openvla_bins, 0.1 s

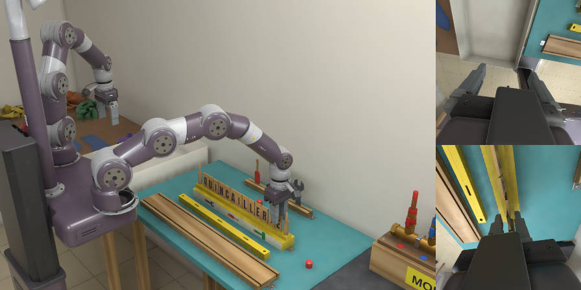R 204 243 1639, 2 91 42, 76 -29 58, 28. L -433 -106 1929, 3 91 42, 64 31 -70, 94. Base. Camera 1860, -2 -91 -42

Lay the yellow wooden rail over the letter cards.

128 127 128 128 128 128 75 128 128 128 128 128 128 255 128 128 128
